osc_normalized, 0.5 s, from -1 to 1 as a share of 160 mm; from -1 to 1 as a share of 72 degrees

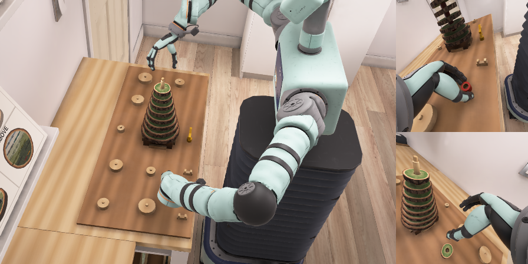R 470 -115 210, -13 39 -91, 94 33 0, 62, tips 12 2 104, 20 77 105, 6 76 106. L 372 255 25, -28 -22 -93, -61 79 0, 29, tips 13 -17 105, 18 -59 106, 3 -59 106. Base. Camera 347 1019 1083, -2 -69 -72, -99 -8 10

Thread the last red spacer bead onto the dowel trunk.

[-0.038, -0.078, -0.316, 0.001, 0.001, 0.020, -0.54, 0.000, 0.000, 0.000, 0.000, 0.000, 0.000, 0.000, 0.000, 0.000, -0.001, 0.001, -0.003, 0.000, 0.000, 0.000, 0.55, 0.000, -0.006, -0.006, 0.000, 0.021, -0.006, 0.000, 0.025, -0.006, 0.000, 0.000, 0.000]
